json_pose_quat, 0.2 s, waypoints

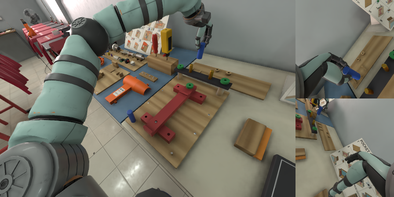R 539 -273 1085, 0 0 -100, 94 34 0, 81, tips 13 -10 103, 18 89 104, 3 90 105. L 690 171 1035, 1 0 -100, -94 33 -1, 12, tips 12 -27 104, 20 -54 106, 5 -50 104. Base. Head 36 35. Camera 201 52 1253, 49 49 -72, 57 -81 -16
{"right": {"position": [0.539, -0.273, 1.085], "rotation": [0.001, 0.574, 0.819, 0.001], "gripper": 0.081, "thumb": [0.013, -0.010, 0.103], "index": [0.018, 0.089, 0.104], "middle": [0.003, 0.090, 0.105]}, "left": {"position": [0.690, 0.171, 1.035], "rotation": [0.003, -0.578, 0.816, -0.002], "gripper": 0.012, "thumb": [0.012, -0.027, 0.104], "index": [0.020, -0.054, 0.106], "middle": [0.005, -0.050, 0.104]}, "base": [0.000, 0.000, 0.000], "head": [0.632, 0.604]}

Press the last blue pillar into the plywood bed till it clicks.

{"right": {"position": [0.540, -0.273, 1.085]}, "left": {"position": [0.656, 0.165, 1.039], "rotation": [-0.006, -0.512, 0.859, -0.002], "gripper": 0.000, "thumb": [0.016, -0.048, 0.096], "index": [0.017, -0.039, 0.100], "middle": [0.005, -0.044, 0.101]}}
